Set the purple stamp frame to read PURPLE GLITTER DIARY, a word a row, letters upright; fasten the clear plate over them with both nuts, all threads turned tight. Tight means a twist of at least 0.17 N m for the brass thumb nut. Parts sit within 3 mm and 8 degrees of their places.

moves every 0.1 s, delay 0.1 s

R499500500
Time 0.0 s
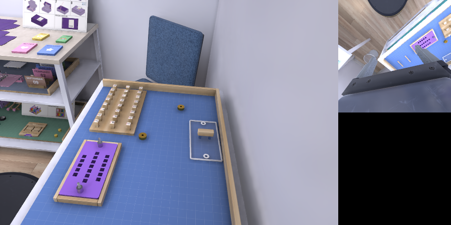C536 R403545323500600499547500588110e334467369

B502501505
B508504516
B516507532
R502500500 B523511547
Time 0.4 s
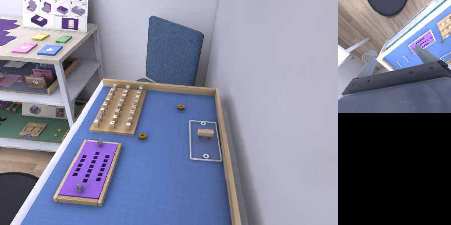C536 R409545327501600500542500591110e339467370

B529514558
B532516566
B533516569
B532516568
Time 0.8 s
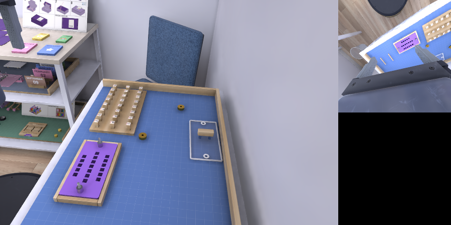C536 R434545348500600500524500597110e356467377

B530515563
B526513554
B520510541
B513506526
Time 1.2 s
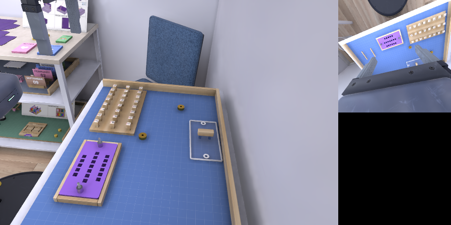C536 R452545370500600499508501600110e370467385

hold
hold
hold
hold
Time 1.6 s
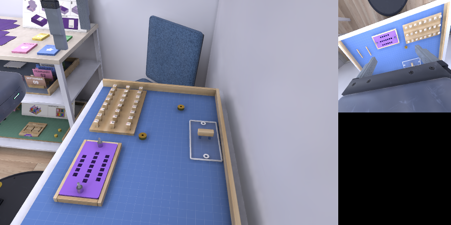C536 R453545372500600500507500600110e371467386

hold
hold
R499500500500499500500
R500504502500496500500
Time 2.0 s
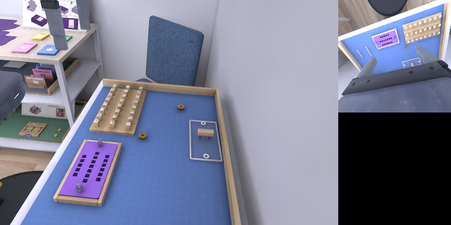C536 R453545372500600500506500600110e371467386

R502510504500491500500
R503519507500483500500
R504526511500476500460
R505531513500472500460
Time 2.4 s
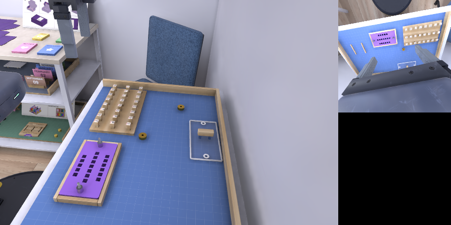C536 R454553375500600499482501598106e375468386

R506533514500470500460
R506534514501469500460
R506535514501469500460
R506535514500469500460
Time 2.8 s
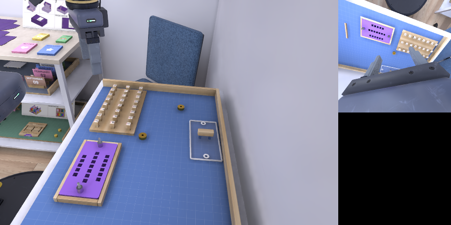C536 R457568382500600500440500580070e383470387

R505534515500469500460
R505534515501469500460
R506534514501469499500
R506534512500469499500
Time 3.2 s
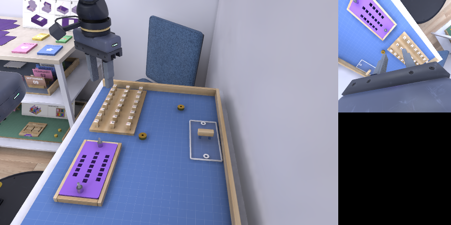C536 R460583388500600500410500544034e392474389

R504535511500470500500
R503537508500477500500
R502538505501485500500
R501530503501493500500
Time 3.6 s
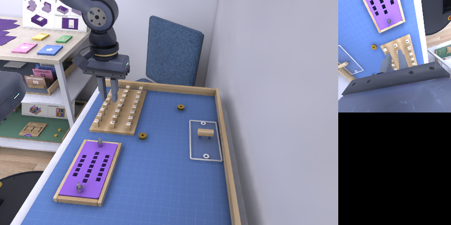C536 R462600392499600500401499510021e403481391

R499520501500498499500
R498510500
R499503499
hold
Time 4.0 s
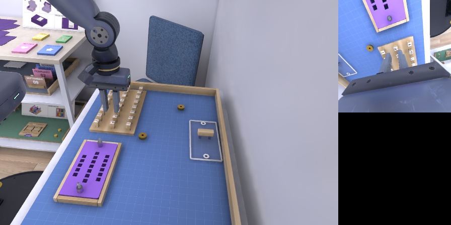C536 R462606392500600500400500508021e407483391

hold
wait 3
R499498499
hold
hold
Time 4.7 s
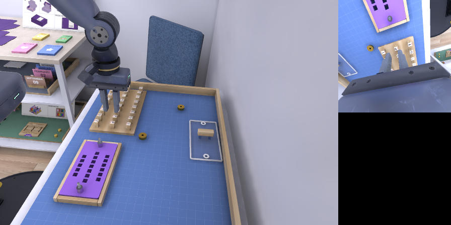C536 R462605392500600500400500509021e406483391

R499500500
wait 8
R498505500500499500500
R498512500
R497519501500499500500
R497524501500498500500
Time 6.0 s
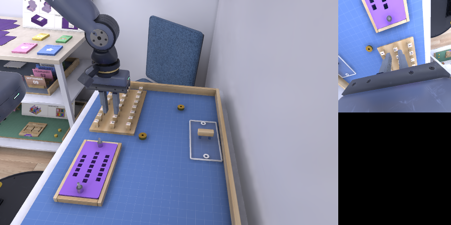C536 R462609393500600500400500508021e409485391

R498522500
R498518500
R498513500
R499509500
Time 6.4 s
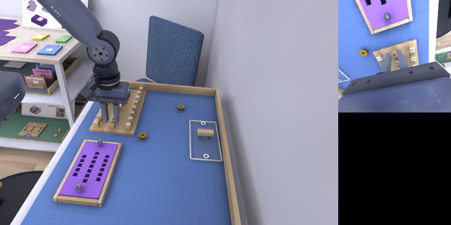C536 R461618393500600500400500506021e414489391

R499505499
hold
hold
R500499500500500500479
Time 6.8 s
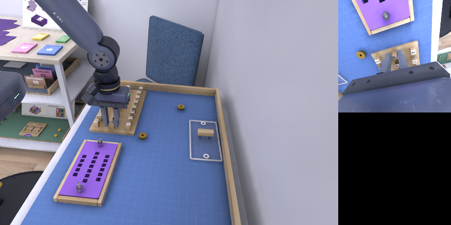C536 R461620393500600500400500506021e415490391

hold
hold
R499499499
R499497499
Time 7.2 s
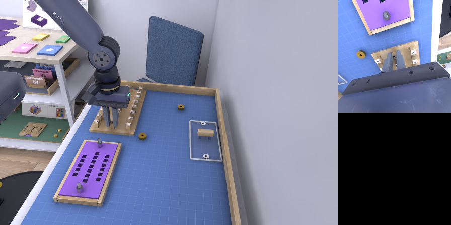C536 R461620393500600500400500506012e415490391

R499490499
R499481498
R500472489
R501467477
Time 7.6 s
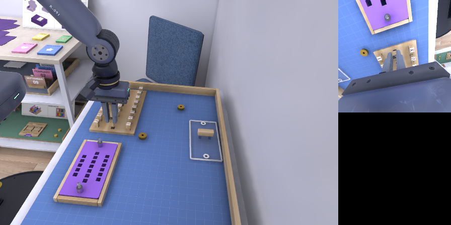C536 R461613391500600500400500506012e411486390

R502476462
R504489451
R504499448
R503504451
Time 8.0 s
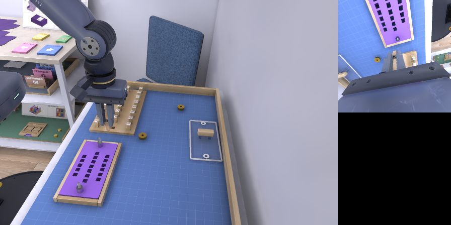C536 R463606372500600500400500506012e407484380

R502509464
R501511479
R500507491
hold
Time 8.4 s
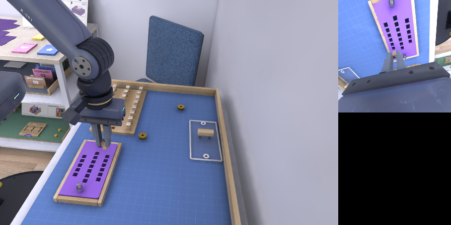C536 R463610361500600500400500506012e410487375

hold
hold
R500500500
hold
hold
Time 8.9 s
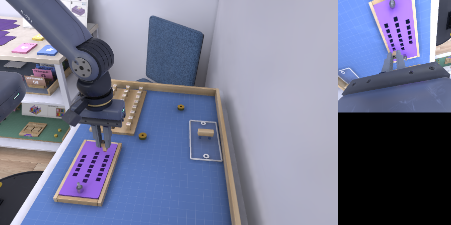C536 R463610361500600500400500506012e410487375

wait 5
R500508500
R501516499
R501516499
R500510500
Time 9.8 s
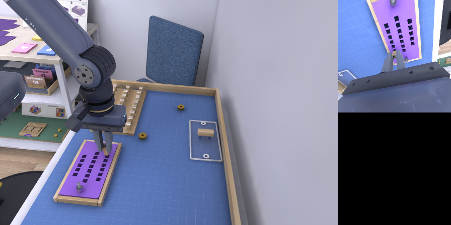C536 R464615361499600500400500506012e413490374

R499509500
R499510500
R499509500
R500506500
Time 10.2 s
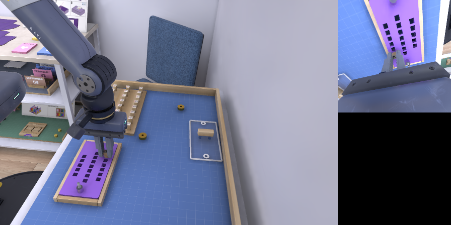C536 R464620361500600500400500506012e416493373

R499503500
hold
hold
R499501500500500500510
R499501500500500500509
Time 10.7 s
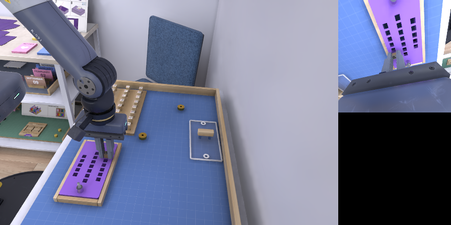C536 R464620361500600500400500506013e416493373

hold
hold
R499495500
R499487500
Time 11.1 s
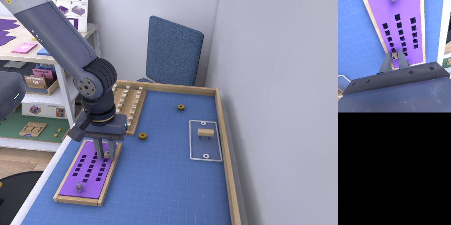C536 R464620361500600500400500506021e416493373

R496481507
R491478521
R487482534
R483490543
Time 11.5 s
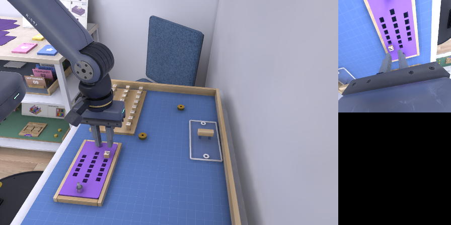C536 R461612369500600500400500506021e410486379

R481498547
R481500547
R482500546
R483501544
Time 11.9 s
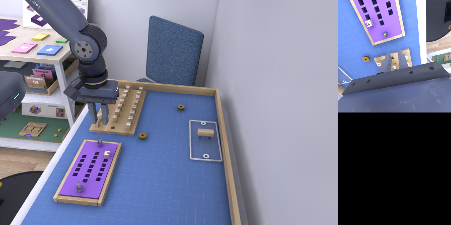C536 R454612390500600499400500506021e406483390

R485504536
R490509523
R495509511
R498504504
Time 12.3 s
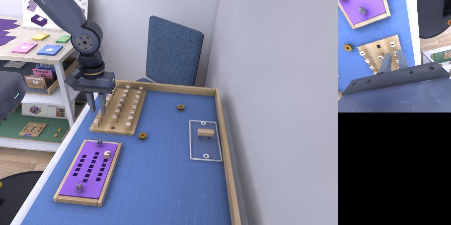C536 R449615401500600499400500506021e406483396

hold
hold
hold
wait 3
R499506499
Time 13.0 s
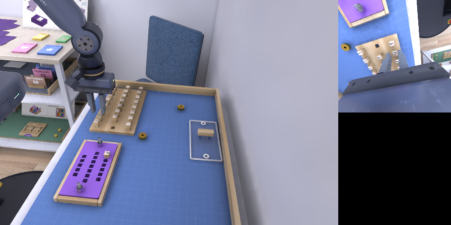C536 R449615402500600500400500506021e407483396

R500512499
R500513500
R500510500
R499505500
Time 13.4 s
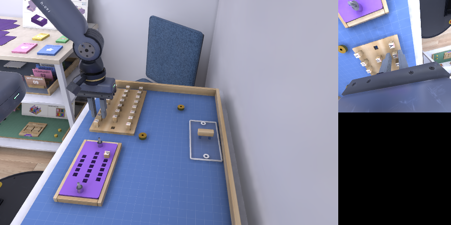C536 R449620402500600500400500506021e410486397

R499501499
hold
R499499499500501500479
hold
hold
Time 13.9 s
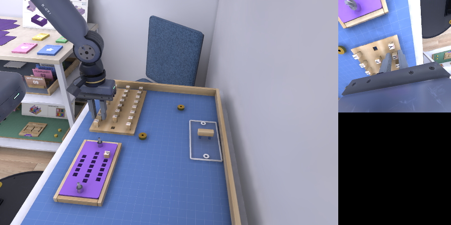C536 R449620401500600500400500507017e411486397

hold
R500498500
R500492500
R500484499
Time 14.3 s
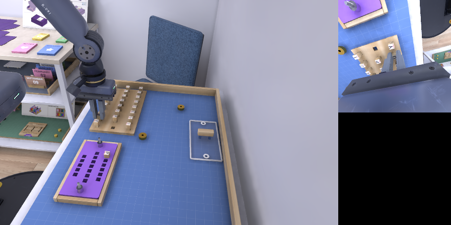C536 R449620402500600500400500507012e410486397

R501474493
R504468484
R509474471
R513485460
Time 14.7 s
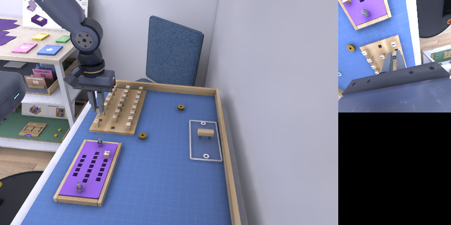C536 R451608397500600500400500507012e402480392

R515494454
R515498453
R515500453
R515501453
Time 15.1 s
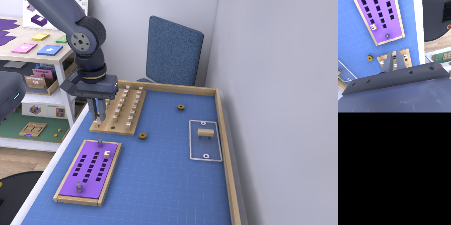C536 R457606377500600500400500507012e405482382

R514504455
R513508461
R508512473
R504512486
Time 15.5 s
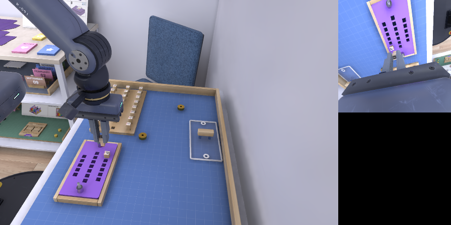C536 R463609359499600500400499507012e410487373

R501507495
hold
hold
hold
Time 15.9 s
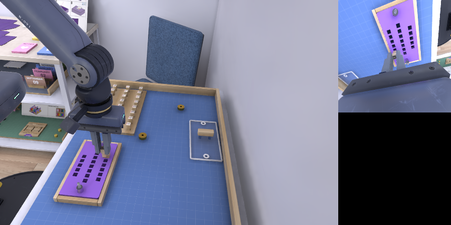C536 R464611357500600500400500507012e411488372

hold
hold
R499500500
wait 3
R499505500
R499511500500499499500
R500512500
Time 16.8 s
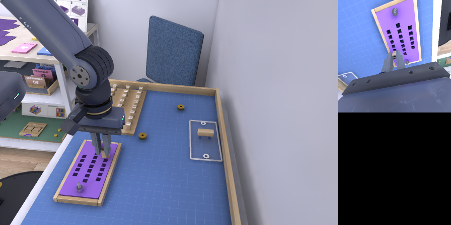C536 R464614357500600500400500506012e412490372

R499510500
R499510500
R499511500
R499509500
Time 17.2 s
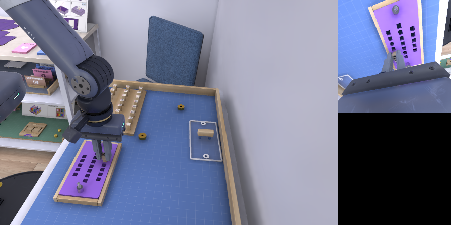C536 R464619357500600500400500506012e415492371

R499506500
hold
hold
R499502500500500501510
R499502500500500501509
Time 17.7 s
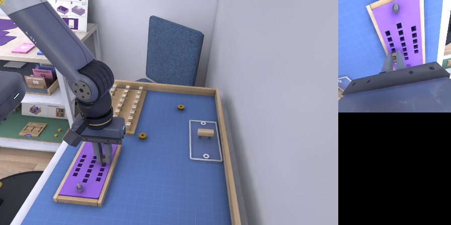C536 R464620357500600500400500506012e416493371

R499502500500500500500
hold
R499494500
R499487501
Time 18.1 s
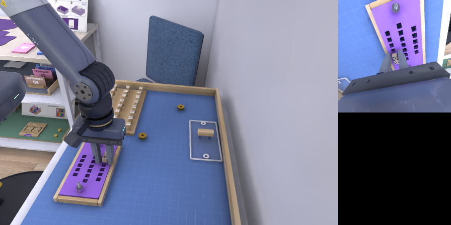C536 R464621357500600500400500506021e415493371

R498482510
R495479524
R492482537
R491490545
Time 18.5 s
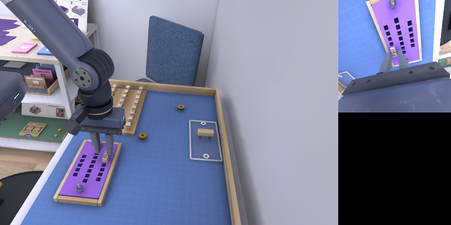C536 R462613364500600499400500506021e410487377

R491497548
R490499549
R490500549
R491500549
